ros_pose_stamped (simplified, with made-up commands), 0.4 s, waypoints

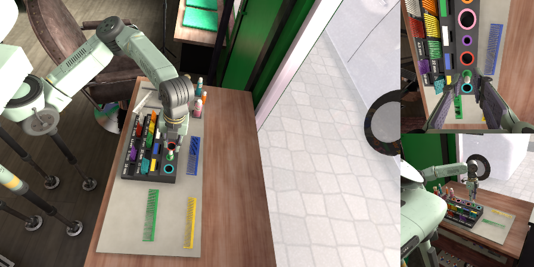R 672 -38 151, 0 0 -100, 100 1 0, 25. Base. Camera 683 -438 798, 11 57 -81, 99 4 16
pose: {position: {x: 0.6723, y: -0.0378, z: 0.1509}, orientation: {x: 0.704, y: 0.710, z: 0.001, w: 0.001}}
gripper: {position: 0.0249}
base: {forward: 0.0000, left: 0.0000, turn_left: 0.000}

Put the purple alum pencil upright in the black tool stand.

pose: {position: {x: 0.6844, y: 0.1082, z: 0.1685}, orientation: {x: 0.704, y: 0.710, z: 0.000, w: -0.001}}
base: {forward: -0.0001, left: 0.0002, turn_left: 0.000}
